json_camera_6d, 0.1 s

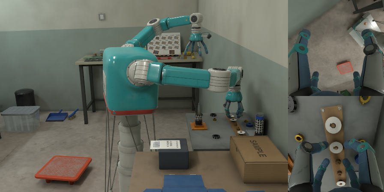R 457 94 1569, 4 96 27, 58 19 -79, 47, tips 0 -30 123, 31 0 123, 0 31 123, -30 0 123. L 334 -276 1962, 4 96 27, 19 26 -95, 126, tips 0 73 123, 73 0 123, 0 -73 123, -73 0 123. Base. Camera 583, -4 -96 -28
{"right": {"position": [0.457, 0.094, 1.569], "rotation": [0.815, -0.186, 0.549, 0.578, 0.195, -0.793], "gripper": 0.047, "thumb": [0.000, -0.030, 0.123], "index": [0.031, 0.000, 0.123], "middle": [0.000, 0.031, 0.123], "ring": [-0.030, 0.000, 0.123]}, "left": {"position": [0.334, -0.276, 1.962], "rotation": [0.980, -0.087, 0.177, 0.194, 0.262, -0.945], "gripper": 0.126, "thumb": [0.000, 0.073, 0.123], "index": [0.073, 0.000, 0.123], "middle": [0.000, -0.073, 0.123], "ring": [-0.073, 0.000, 0.123]}, "base": [0.000, 0.000, 0.000]}

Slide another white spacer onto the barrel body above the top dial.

{"right": {"position": [0.458, 0.098, 1.570], "rotation": [0.816, -0.186, 0.548, 0.577, 0.195, -0.793], "gripper": 0.048, "thumb": [0.000, -0.030, 0.123], "index": [0.030, 0.000, 0.123], "middle": [0.000, 0.031, 0.123], "ring": [-0.031, 0.000, 0.123]}, "left": {"position": [0.334, -0.276, 1.962], "rotation": [0.980, -0.087, 0.177, 0.194, 0.262, -0.945], "gripper": 0.126, "thumb": [0.000, 0.073, 0.123], "index": [0.073, 0.000, 0.123], "middle": [0.000, -0.073, 0.123], "ring": [-0.073, 0.000, 0.123]}, "base": [0.000, 0.000, 0.000]}
